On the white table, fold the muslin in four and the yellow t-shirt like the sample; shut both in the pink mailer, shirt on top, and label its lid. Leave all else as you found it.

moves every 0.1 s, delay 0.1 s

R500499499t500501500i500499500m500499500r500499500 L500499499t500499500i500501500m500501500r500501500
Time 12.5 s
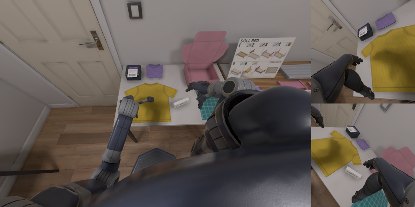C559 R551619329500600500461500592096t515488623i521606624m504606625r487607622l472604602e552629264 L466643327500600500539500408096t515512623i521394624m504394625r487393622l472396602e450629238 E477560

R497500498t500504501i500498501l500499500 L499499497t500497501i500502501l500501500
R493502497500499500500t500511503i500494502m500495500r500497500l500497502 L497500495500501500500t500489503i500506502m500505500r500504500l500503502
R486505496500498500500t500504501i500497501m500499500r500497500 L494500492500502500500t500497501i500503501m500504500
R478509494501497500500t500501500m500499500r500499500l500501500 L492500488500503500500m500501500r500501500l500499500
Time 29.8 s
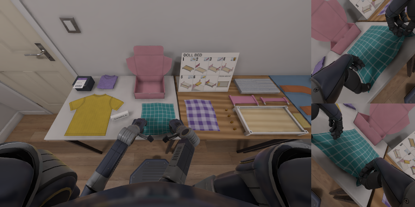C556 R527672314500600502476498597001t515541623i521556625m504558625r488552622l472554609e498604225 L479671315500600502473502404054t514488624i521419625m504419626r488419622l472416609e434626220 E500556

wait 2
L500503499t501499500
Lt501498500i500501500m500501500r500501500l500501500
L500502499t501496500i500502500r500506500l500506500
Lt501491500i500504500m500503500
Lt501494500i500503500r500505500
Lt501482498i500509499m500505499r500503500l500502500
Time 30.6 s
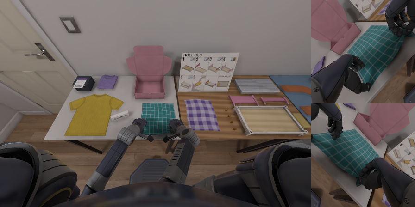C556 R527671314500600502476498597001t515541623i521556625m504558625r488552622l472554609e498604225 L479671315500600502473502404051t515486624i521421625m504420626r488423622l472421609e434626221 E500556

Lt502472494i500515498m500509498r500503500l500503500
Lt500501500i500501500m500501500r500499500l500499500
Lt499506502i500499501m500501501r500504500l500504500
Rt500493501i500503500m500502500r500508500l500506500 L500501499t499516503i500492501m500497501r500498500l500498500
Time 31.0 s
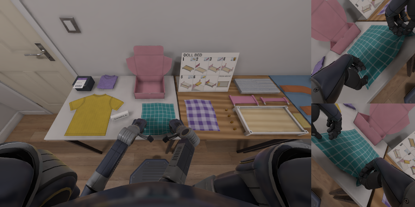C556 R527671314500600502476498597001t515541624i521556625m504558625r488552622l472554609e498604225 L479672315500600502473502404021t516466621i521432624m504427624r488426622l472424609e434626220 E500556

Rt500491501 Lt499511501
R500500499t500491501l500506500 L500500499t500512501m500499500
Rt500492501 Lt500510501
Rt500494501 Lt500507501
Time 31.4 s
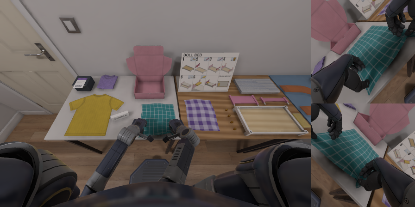C556 R527671314500600502476498597009t515536624i521559625m504560625r488559622l472560609e498603225 L479672315500600502473502404041t515480624i521425625m504424625r488424622l472422609e434626220 E500556

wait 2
Lt499502500
Rt499498501 Lt499502500m500499500r500499500l500499500
L500502499
hold
Rt499499500 L500503499t499501500
R501501500
Lt499500500
Lt499499500
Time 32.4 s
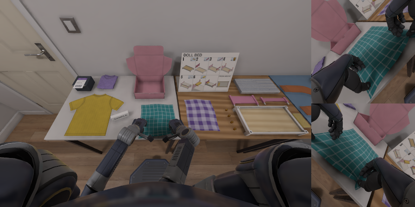C556 R527671314500600502476498597012t515533624i521559625m504560625r488560622l472561609e498603225 L479671315500600502473502404046t515485624i521424625m504424625r488423622l472421609e434626221 E500556

Rt499500500
L500503499t500499500r500503500l500503500
Lt500492499i500503499m500502499r500506500l500506500
Lt500499500i500500501m500501500r500502500l500502500
Rt498501500 Lt501491499i500504500m500502500r500503500l500503500
Lt500497500i500501500m500502500r500499500l500499500
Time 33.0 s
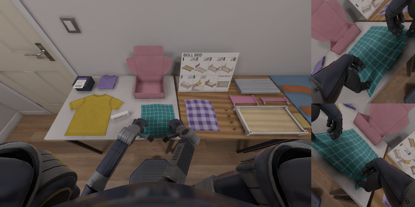C556 R527671314500600502476498597011t515533624i521559625m504560625r488560622l472561609e498604225 L479672315500600502473502404042t515482624i521426625m504425625r488428622l472426609e434626221 E500556

Lt500492499i500504499r500503500l500503500
L500503500t500501500i500499500r499500500l501500500
Lt500497500i500502500r500504500l501504500
Rt500500501 Lt501492500i500504500m500502500
L500503499t501489498i500506499m500503499l500503500
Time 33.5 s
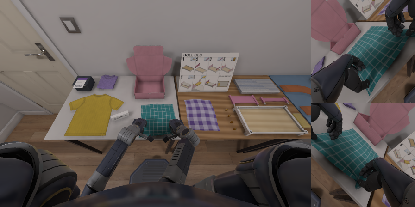C556 R527671314500600502476498597010t514534624i521559625m504560625r488560622l472561609e498604225 L479672315500600502473502404037t515479624i521428625m504426625r487429622l473427609e434626221 E500556

Lt501485497i500507498m500504499r500502500l500502500
Lt501488498i500506499m500505500r500503500l500503500
L500502500i500505500m500504500r500503500l500503500
L500503499m500503500r500503500l500504500
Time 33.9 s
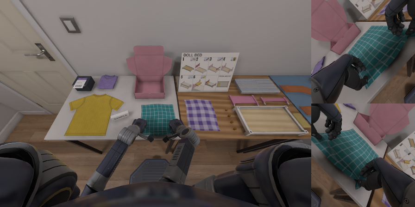C556 R527671314500600502476498597010t515534625i521559625m504560625r488560622l472561609e498603225 L479672315500600502473502404017t516465621i521436624m504431624r488433622l473431609e434626221 E500556

Rt500500499 Lt499501500m500503500r500504500l500504500
Lt499504502m500502501r500504500l500504500
Li500500501
Lt500505502i500498501m500499501r500499500l500499500
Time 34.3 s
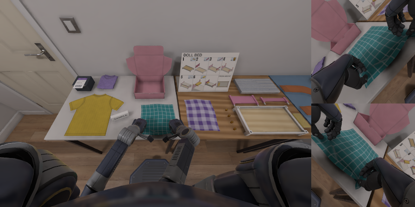C556 R527671314500600502476498597010t515534624i521559625m504560625r488560622l472561609e498603225 L479672315501600503473503404012t516464622i521438624m504435624r488438622l473436609e434626220 E500556

L500504498t499507502i500497501m500499501r500496500l500496500
Lt499508502i500496501r500495500l500495500
Lt499506502i500498501m500501501r500498500l500498500
Lt499507502
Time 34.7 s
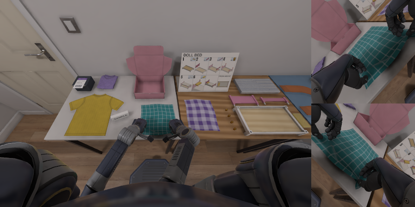C556 R527671314500600502476498597010t515534624i521559625m504560625r488560622l472561609e498604225 L479672315501600503473503404015t516465623i521437625m504435625r488435622l472433609e434626220 E500556

Lt500504501r500504500l500504500
L499504498t500495499i500504499m500502499r500506500l500506500
Rt501500500 Lt501488497i500507498m500504499
Lt501487496i500508498r500503500
Lt501486495i500508498m500504499r500502500l500502500
